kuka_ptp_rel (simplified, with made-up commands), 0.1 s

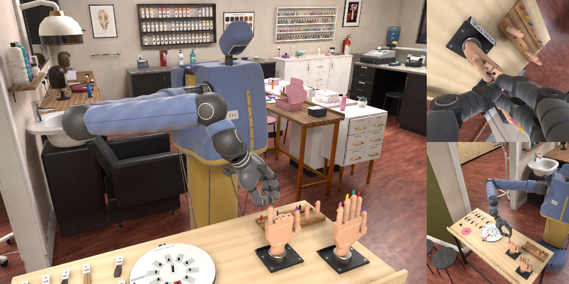R joints 103 64 -90 110 -69 31 25, 711 -274 253, 2 58 -82, -52 70 49, 0, tips 0 -6 176, 15 7 177, -15 7 177. Torso joints 667. Base. Camera 1357 -831 767, -81 45 -36, 50 87 -2

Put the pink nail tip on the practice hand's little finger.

PTP_REL {A1 0.26, A2 -0.48, A3 -0.23, A4 -0.22, A5 -0.71, A6 -0.41, A7 -0.15}
GRIP(0.3)
